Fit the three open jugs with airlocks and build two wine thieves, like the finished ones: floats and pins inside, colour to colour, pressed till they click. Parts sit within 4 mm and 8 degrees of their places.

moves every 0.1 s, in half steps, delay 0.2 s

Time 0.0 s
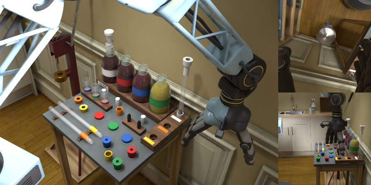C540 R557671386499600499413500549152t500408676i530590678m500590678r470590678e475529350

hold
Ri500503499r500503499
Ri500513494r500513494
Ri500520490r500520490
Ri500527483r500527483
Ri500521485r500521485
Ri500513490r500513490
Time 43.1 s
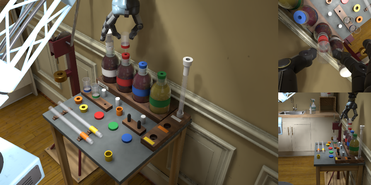C540 R484661533496600500400496498030t500472675i530595676m500526677r470595676e463551427

hold
R500504500
R500508500
R500512500
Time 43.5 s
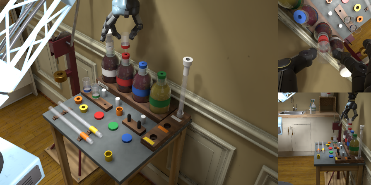C540 R484661533496600500400496498030t500472675i530595676m500526677r470595676e463551427

R500512500
R500512500
R500512500
R500512500
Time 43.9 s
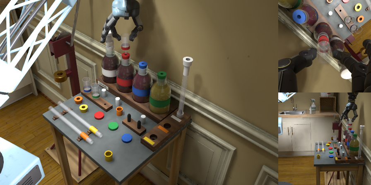C540 R484663533496600500400496498030t500472675i530595676m500526677r470595676e464552427

R501512499
R501512499
R500514500
R500512500
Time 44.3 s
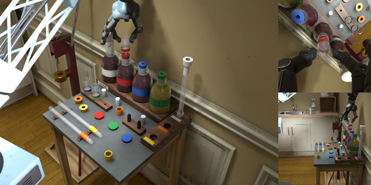C540 R484666533496600500400496498030t500472675i530595676m500526677r470595676e464553428

R500512500
R500510500
R499512499
R499516499
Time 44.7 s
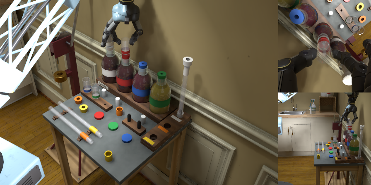C540 R484668533496600500400496498030t500472675i530595676m500526677r470595676e465554428

R500520500
R500524500t500529488m500455477
R500528500t500530487m500454476
R500530500
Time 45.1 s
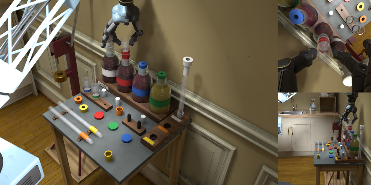C540 R484669533497600501400497498030t500472675i530595676m500526677r470595676e465554428

R500534500t500532486m500452474
R499538499
hold
R501504504500500500500
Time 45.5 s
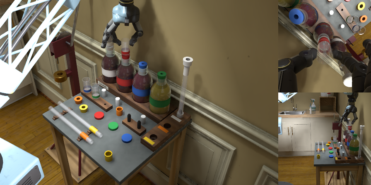C540 R485669533497600501400497498030t500473674i530595676m500526676r470595676e465555429

R499504501499500501500
hold
R499506499
hold
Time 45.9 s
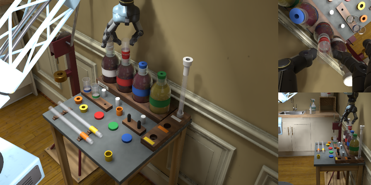C540 R485669533496600501400496498030t500472674i530595676m500526676r470595676e465555428

hold
R499504499t500529488m500456479
R499500499t500514496m500478493
Rt500499500m500499500
Rm500500499
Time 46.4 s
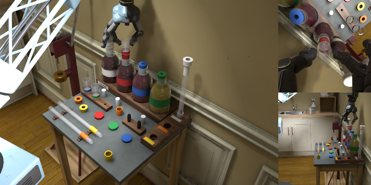C540 R485669533496600501400496498031t500472675i530595676m500526677r470595676e465554428

R499502499m500500499
R499498499t500500499m500501500
R499482499t500499499
R499464499t500495500i500505497m500505501r500505497
R497448500t500491501i500516491m500509501r500516491
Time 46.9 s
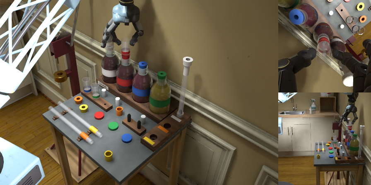C540 R484668533496600500400496498036t500469675i530595676m500528677r470595676e464554428

R490448499t500491501i500517491r500517491
R460462495t500495501i500520487r500520487
R424480490i500515489r500515489
R391502486i500510492r500511492
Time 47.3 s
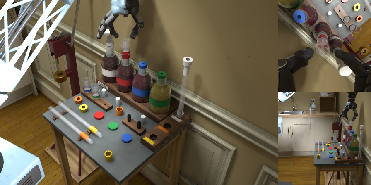C540 R481658532496600501400496498053t500460675i530613666m500536678r470613666e462549425

R374524483i500506495r500506495
R373550482497500500500
R382572483m500501500r500501499
R402596486
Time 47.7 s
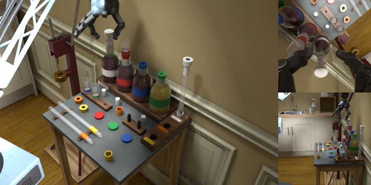C540 R457662529497600500400497498054t500460676i530624657m500537678r470624658e452542425

R422614488
R445626491
R460632495
R476630496
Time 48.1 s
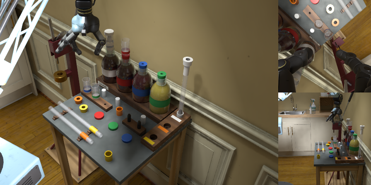C540 R440685527497600499400497498054t500460676i530624657m500538678r470625657e448547434

R487620499
R496596499
R500574500
R501554499
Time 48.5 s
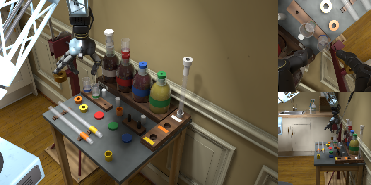C540 R436709526497600499400496498054t500460676i530624657m500538678r470625657e449560444

R501542499
R500522500
hold
hold
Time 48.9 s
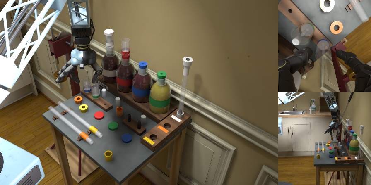C540 R436719526496600499400496498054t500460676i530624657m500538678r470625657e449565447

hold
R501498501t500501500m500499500
R503498503t500505500m500496500
Rt500508500m500492500
Rt500511500m500490500
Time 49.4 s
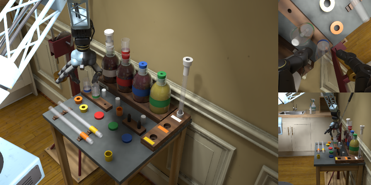C540 R437718526497600500400497498053t500460676i530624657m500537678r470625657e449565447

Rt500501500m500500501
Rt500509498i500497503m500487497r500497503
Rt500501500i500501500m500499500r500501500
Rm500501501
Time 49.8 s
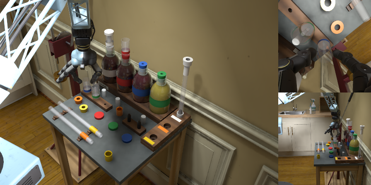C540 R437718526497600500400497498039t500468676i530624657m500530678r470625657e449565447

Rt500512497i500499501m500482495r500499501
R500496500t500525491i500495504m500462483r500495505
R500480500t500533485i500491507m500452473r500491507
R500456500i500492506m500454475r500491507
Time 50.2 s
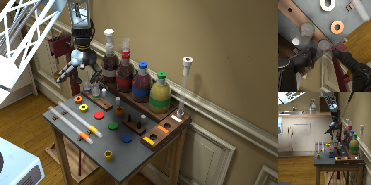C540 R437718526497600500400497498032t500471675i530623658m500526678r470624658e449565447

R504426499t500533486i500492506r500492506
R511402497i500492505m500453475r500492505
R531384494i500492505r500492505
R552378490i500492505r500492505
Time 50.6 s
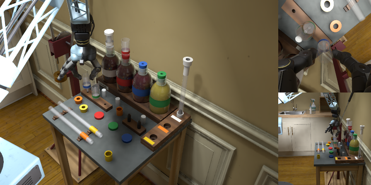C540 R437707526497600500400497498030t500472675i530613666m500526677r470613667e449556441

R573384488i500492505r500492505
R590396485i500492505r500492505
R604408482
R614418480
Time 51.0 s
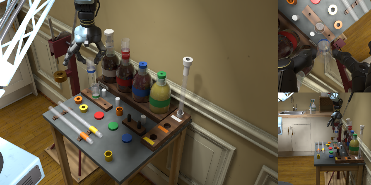C540 R449683524497600500400497498030t500472675i530603673m500526677r470603673e453545428

R620430480
R624440479
R627448479
R626454477
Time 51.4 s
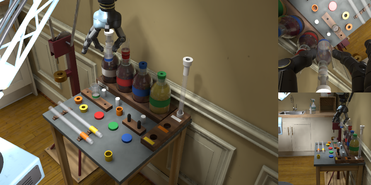C540 R472667520496600500400496498030t500472675i530599675m500526677r470599675e461542419

R616468479
R597484483
R564504489
R532516495
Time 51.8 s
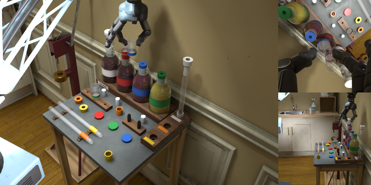C540 R497658516496600500400496498030t500472675i530599675m500526677r470598675e469545414

R510514498
hold
hold
R500500500
